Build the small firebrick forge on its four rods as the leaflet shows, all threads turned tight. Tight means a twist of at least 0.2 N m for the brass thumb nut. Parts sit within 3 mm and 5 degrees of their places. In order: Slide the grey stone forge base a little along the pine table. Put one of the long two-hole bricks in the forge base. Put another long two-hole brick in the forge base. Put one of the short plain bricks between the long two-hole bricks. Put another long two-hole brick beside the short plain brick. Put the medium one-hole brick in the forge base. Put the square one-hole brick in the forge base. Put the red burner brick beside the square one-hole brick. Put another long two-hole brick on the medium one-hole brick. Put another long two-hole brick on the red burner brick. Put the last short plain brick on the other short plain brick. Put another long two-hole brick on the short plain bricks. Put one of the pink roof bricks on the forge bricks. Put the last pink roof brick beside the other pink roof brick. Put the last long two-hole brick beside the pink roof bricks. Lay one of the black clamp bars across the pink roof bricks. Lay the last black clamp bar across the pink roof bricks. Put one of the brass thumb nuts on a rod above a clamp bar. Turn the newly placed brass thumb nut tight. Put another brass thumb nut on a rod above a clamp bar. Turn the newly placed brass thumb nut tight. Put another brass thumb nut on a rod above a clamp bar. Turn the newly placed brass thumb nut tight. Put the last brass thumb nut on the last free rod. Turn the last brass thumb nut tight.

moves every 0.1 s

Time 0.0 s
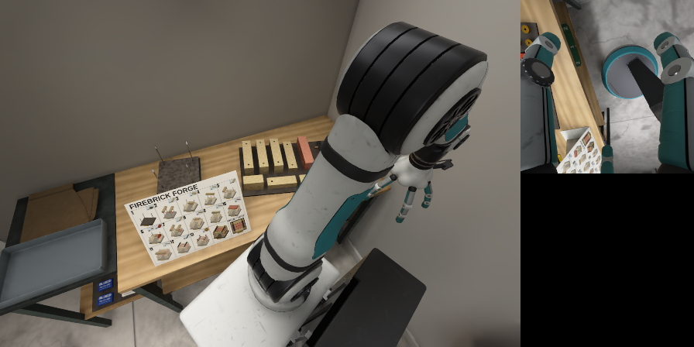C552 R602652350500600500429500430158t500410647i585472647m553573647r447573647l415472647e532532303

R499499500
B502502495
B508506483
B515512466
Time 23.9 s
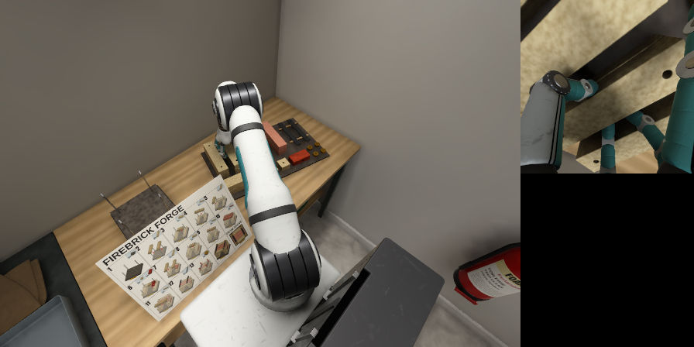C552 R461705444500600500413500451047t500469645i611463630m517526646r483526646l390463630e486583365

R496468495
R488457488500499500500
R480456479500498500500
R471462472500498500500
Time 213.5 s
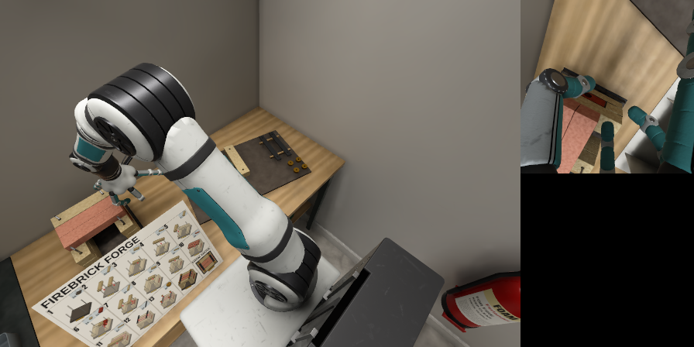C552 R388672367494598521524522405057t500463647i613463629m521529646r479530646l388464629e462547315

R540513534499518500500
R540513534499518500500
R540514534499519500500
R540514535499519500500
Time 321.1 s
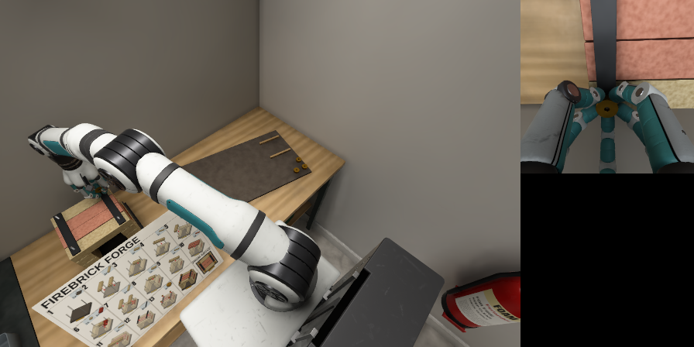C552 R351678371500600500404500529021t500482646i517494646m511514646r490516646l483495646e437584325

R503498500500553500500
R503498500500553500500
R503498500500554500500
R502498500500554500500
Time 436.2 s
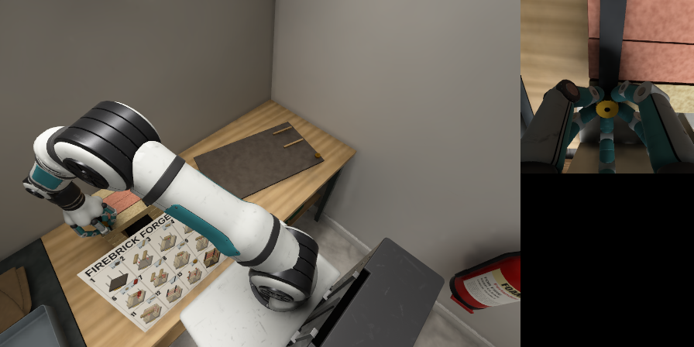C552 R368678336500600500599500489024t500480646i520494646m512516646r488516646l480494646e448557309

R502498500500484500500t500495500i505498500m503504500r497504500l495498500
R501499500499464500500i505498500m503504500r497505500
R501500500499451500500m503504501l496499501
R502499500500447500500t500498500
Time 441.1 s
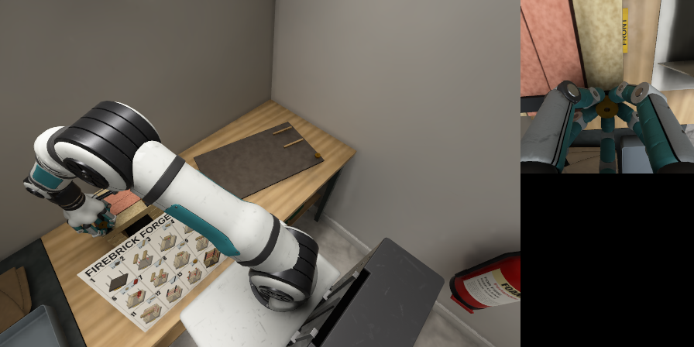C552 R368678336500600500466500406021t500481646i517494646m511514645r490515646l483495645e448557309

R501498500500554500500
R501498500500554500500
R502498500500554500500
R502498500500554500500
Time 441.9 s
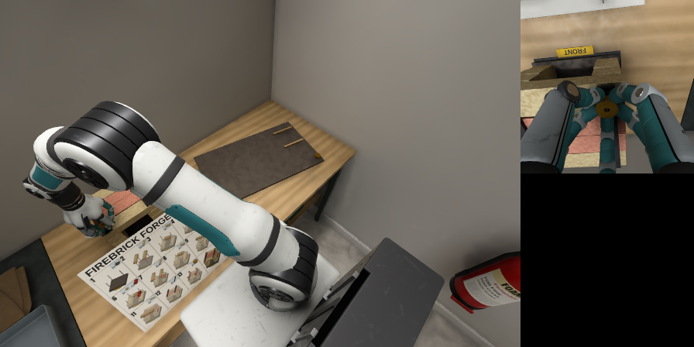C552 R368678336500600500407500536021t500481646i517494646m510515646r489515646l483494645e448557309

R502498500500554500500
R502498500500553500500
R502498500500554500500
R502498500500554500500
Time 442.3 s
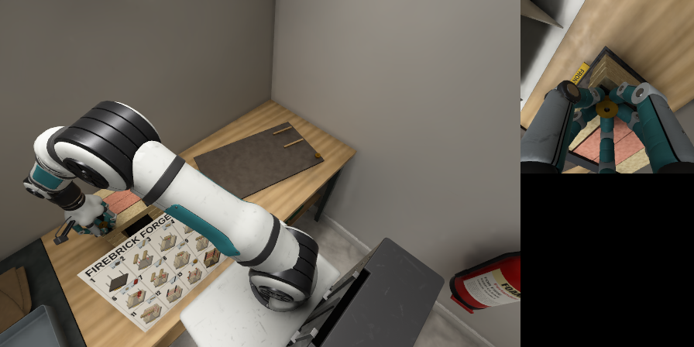C552 R368678336500600500451500587021t500481646i517495646m510515646r489515646l483494645e448557309

R502498500500554500500
R502498500500554500500
R502498500501554500500
R502498500501554500500
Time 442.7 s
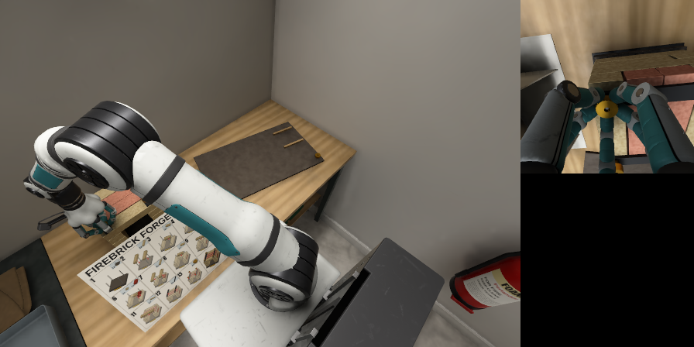C552 R368678336500600500528500596021t500481646i517495646m510515646r489515646l483494645e448557309

R502498500500554500500i486505492m493488493r507485491l512504493
R502498500500554501500
R502498499500554501500
R502498499500553500500
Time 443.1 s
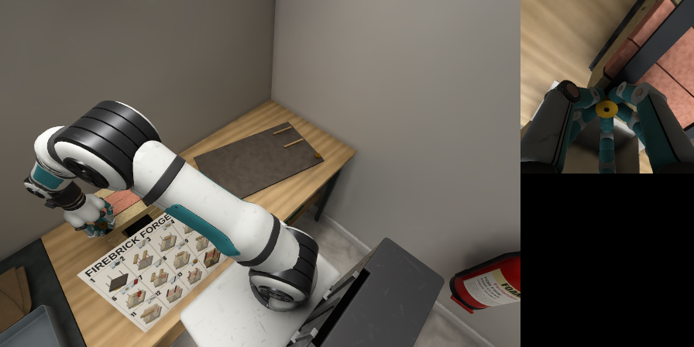C552 R368678336500600500588500547021t500481646i517494646m510515646r489515646l483494645e448557309

R501498499500552500500
R501498499500536500500
R501498499500515500500
hold
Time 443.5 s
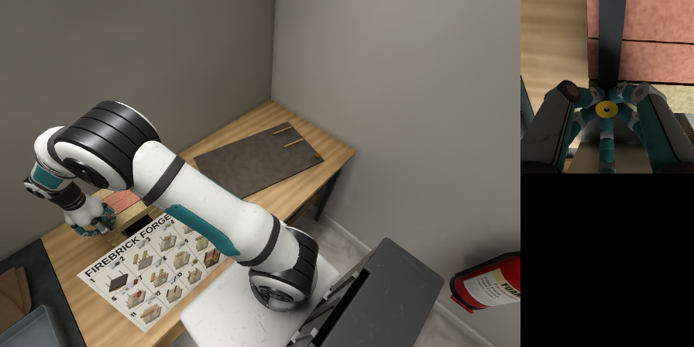C552 R368678336500600500599500488021t500481646i517494646m510515646r489515646l483494645e448557309

hold
Rt500510495i489505494m495490494r506487492l510503495
Rt500504498i495502498m498496498r503494497l504501498
Rt500499500i501500500m500501500r500501500l499500500
R501498500500499500500
R501498500500498500500t500499500m500501500r499500500l499500500
R502499500500494500500i500500499r499500500
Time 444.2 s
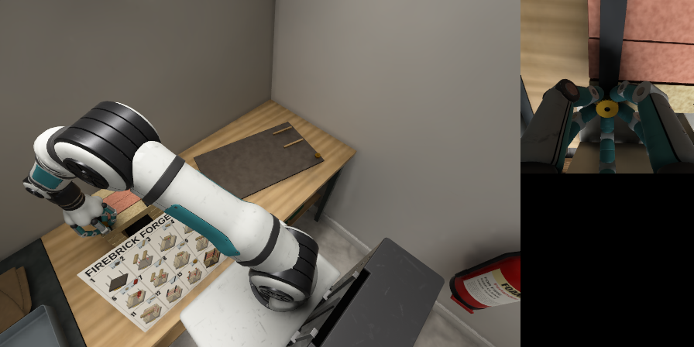C552 R368678336501600500599499490025t500479646i519494646m511517646r488517647l481494646e447557309

R502499500500477500500t500498500i502499500m501501500r498501500l498499500
R502499500500458501500t500496499i504498499m503503499r497503499l496499499
R501499500500448501500l497499500
R501499500500446500500t500498500i503499500r498503500
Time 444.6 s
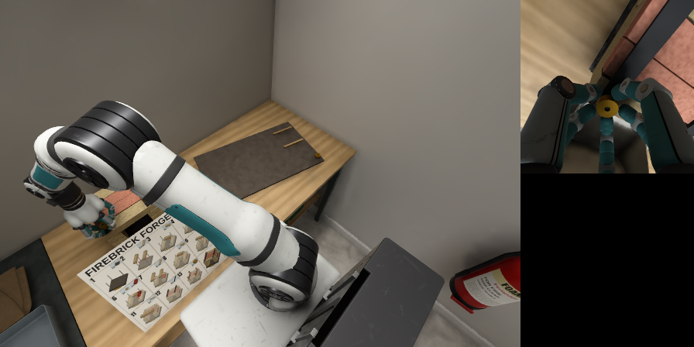C552 R368678336500600500592500540031t500476646i521492645m513519645r486518646l478493645e448557309

R501499500500446500500t500499501i502500501m502502501l498499501
R502499500500446500500t500499501i502500501
R502498500500446500500r500501501l498500501
R502498500500446500500
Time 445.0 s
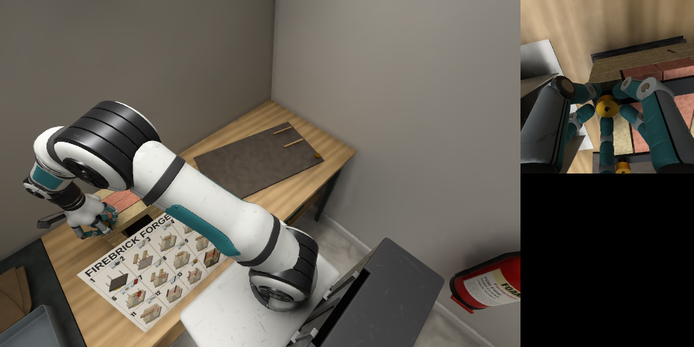C552 R368678336500600500526500596035t500475646i524492646m515520646r485520647l476492646e448557309

R501499500499446500500r500501500
R501499500499447500500m500501500
R501499500500447500500
R502499500500446500500
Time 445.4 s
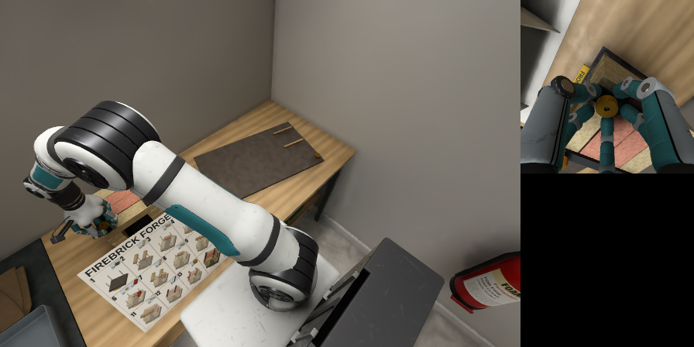C552 R368678336500600500450500587035t500474646i524492646m515521646r485521646l476492647e448557309

R502499500500446500500
R502499500500446500500
R501499500500446500500
R501499500500446500500
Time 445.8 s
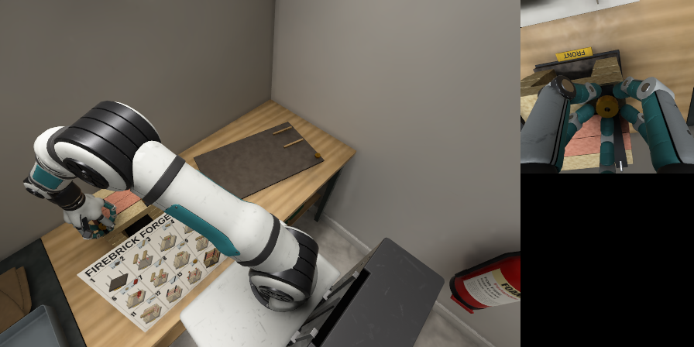C552 R368678336500600500403500525036t500474646i524492646m515521646r485521646l476492647e448557309

R501499500500446500500
R502498500500446500500
R502498500500447500500
R502499500500447500500
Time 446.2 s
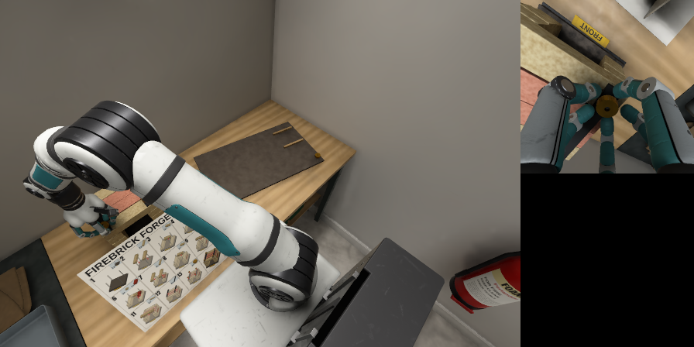C552 R368678336500600500414500449036t500474646i524492646m515521646r485521646l476492647e448557309

R501499500500446500500
R501499500500446500500
R501499500500446500500
R502499500500446500500
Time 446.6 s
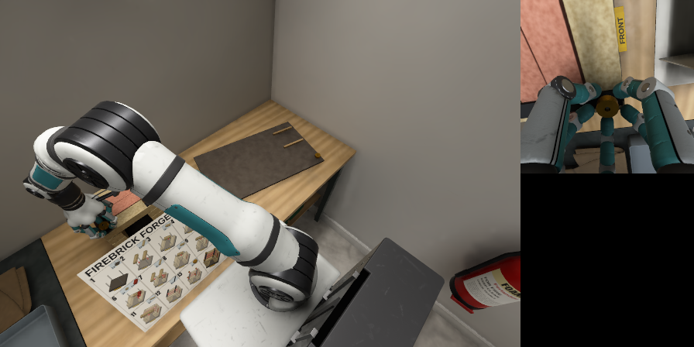C552 R368678336500600500467500406036t500474646i524492646m515521646r485521646l476492647e448557309

R502499500500446500500
R502498500500447500500
R501499500499447500500
R501499500499446500500
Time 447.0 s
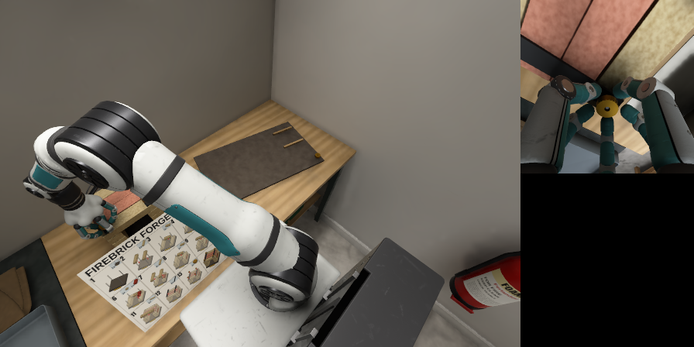C552 R368678336500600500553500415036t500474646i524492646m515521646r485521646l476492647e447557309

R502499500500446500500
R502498500500460500500
R501498499500481500500
R501499500
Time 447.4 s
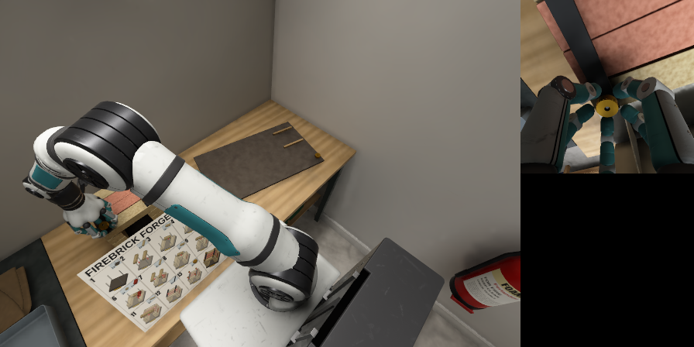C552 R368678336501600500585499448036t500474646i524492646m515521646r485521646l476492647e447557309

hold
Rl501500500
Rt500504500i497501500m498497500r502497500l504501500
Rt500505500i496501500m498496500l505501500
R502499500500501501500t500505500m498496500r503496500l505502500
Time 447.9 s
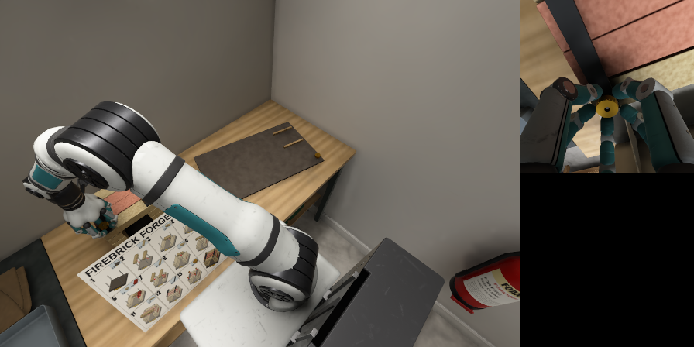C552 R368678336501600500585500448031t500477647i522493646m514519647r486519646l478493647e447557309

Rt500505500i496502500m497496500r503496500l505502500
R502499500500501500500t500505500i496502500m497496500r503496500l504502499
R501499500500502500500t500502500i496502500m497496500r503496500l501500499
R502499500500515500500t500503498i496501498m497496498r502497498l507502497
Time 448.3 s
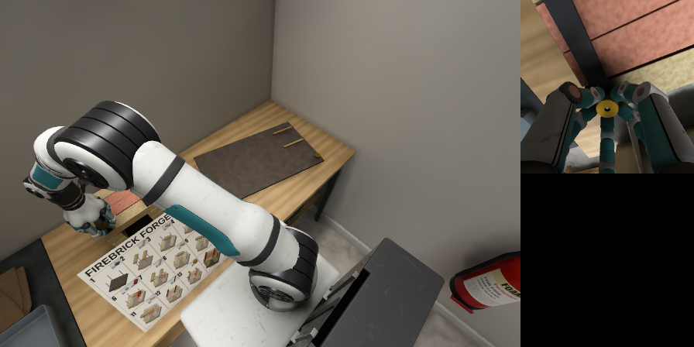C552 R368678336500600500584500447023t500481647i519494647m512516647r488516647l481494647e448557309

R502499500500535500500t500508495i490503494m493491493r506491494l514504493
R501499500500549500500t500510494i488504493m492489492r507489492l516505492
R501499500500553500500t500511494i487504492m491489491r508489492l517505490
R502498500500553500500t500513493i484505490m488486489r510486490l520506488
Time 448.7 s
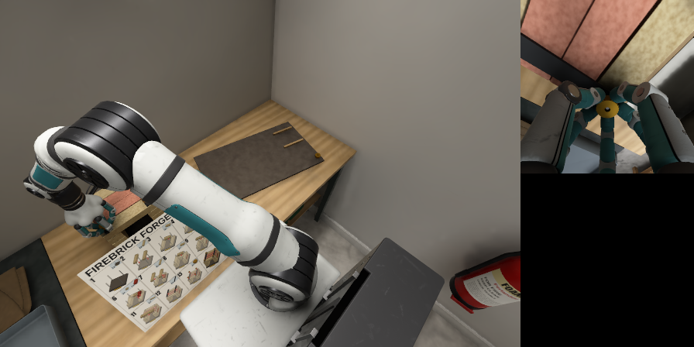C552 R368678336500600500545500411020t500482646i518494646m512515646r490515646l482495647e448557309

R502498500500553500500t500514492i482506489m487485488r510485489l521506487
R502498500500553500500
R502498500501553500500i482505489
R502498499500553500500
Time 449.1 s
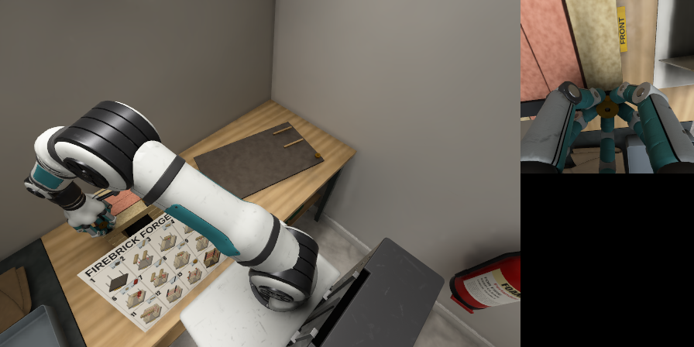C552 R368678336500600500461500408020t500483646i517495645m512514646r490515645l483494646e448557309

R502498499500553500500
R502497500500553500500
R502497500500553500500
R501498500500554500500
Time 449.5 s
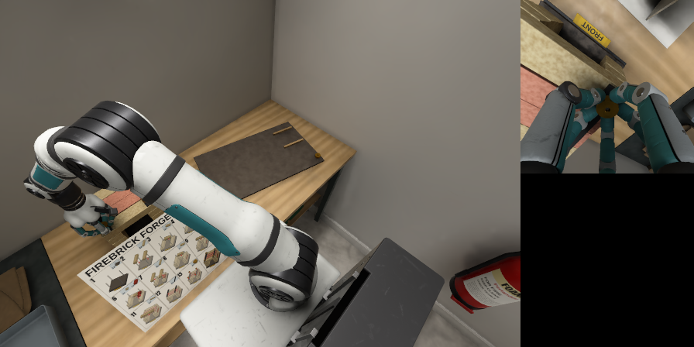C552 R368678336500600500407500462020t500483646i517495645m512514646r490515645l483494646e448557309

R501497500500554500500
R501497500500553500500
R501497500500553500500m486486489r510484490
R502497500500553501500t500512494i485504492m487488491r508486492l518505490
